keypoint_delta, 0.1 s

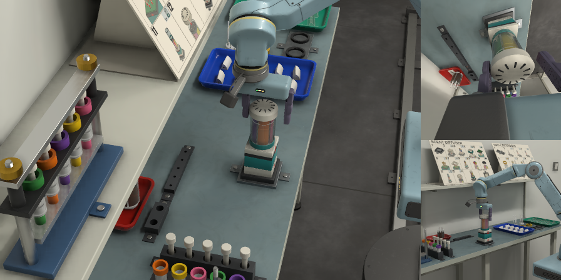R 75 839 1121, 0 100 -1, 96 0 -27, 72. Camera 1001, 0 63 78, 100 0 0

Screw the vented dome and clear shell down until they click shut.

R500488485497499457500501543
